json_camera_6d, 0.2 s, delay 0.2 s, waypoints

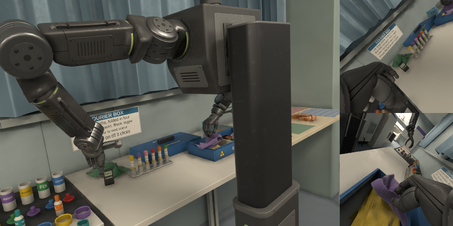R 220 119 1306, 2 99 13, -80 9 -60, 0, tips 13 36 102, 17 50 105, 3 49 104, -10 45 103, -23 46 92. L -233 195 855, 6 93 35, 29 32 -90, 45, tips 12 -10 104, 18 -68 105, 3 -68 105, -11 -69 102, -23 -71 92. Base. Camera 473, -10 -98 -19
{"right": {"position": [0.220, 0.119, 1.306], "rotation": [0.604, 0.087, -0.792, -0.797, 0.094, -0.597], "gripper": 0.000, "thumb": [0.013, 0.036, 0.102], "index": [0.017, 0.050, 0.105], "middle": [0.003, 0.049, 0.104], "ring": [-0.010, 0.045, 0.103], "little": [-0.023, 0.046, 0.092]}, "left": {"position": [-0.233, 0.195, 0.855], "rotation": [0.954, -0.157, 0.256, 0.295, 0.321, -0.900], "gripper": 0.045, "thumb": [0.012, -0.010, 0.104], "index": [0.018, -0.068, 0.105], "middle": [0.003, -0.068, 0.105], "ring": [-0.011, -0.069, 0.102], "little": [-0.023, -0.071, 0.092]}, "base": [0.000, 0.000, 0.000]}

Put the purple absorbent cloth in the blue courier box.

{"right": {"position": [0.252, 0.128, 1.335], "rotation": [0.606, 0.090, -0.790, -0.795, 0.048, -0.604], "gripper": 0.000, "thumb": [0.015, 0.050, 0.096], "index": [0.017, 0.039, 0.102], "middle": [0.004, 0.044, 0.102], "ring": [-0.010, 0.045, 0.102], "little": [-0.023, 0.046, 0.092]}, "left": {"position": [-0.233, 0.196, 0.855], "rotation": [0.954, -0.158, 0.256, 0.295, 0.321, -0.900], "gripper": 0.046, "thumb": [0.012, -0.010, 0.104], "index": [0.018, -0.067, 0.105], "middle": [0.003, -0.068, 0.105], "ring": [-0.011, -0.069, 0.102], "little": [-0.023, -0.071, 0.092]}, "base": [-0.001, 0.000, 0.001]}
